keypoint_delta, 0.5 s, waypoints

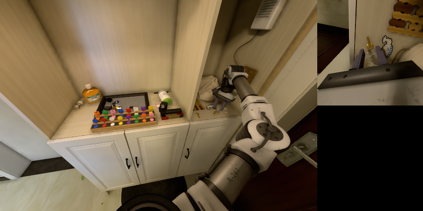R 377 417 519, -1 100 0, -55 0 83, 33. Base. Head -12 38. Camera 460, 0 61 79, 100 0 0

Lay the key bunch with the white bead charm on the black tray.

R497531499501500502500499502 B500500500 E500500
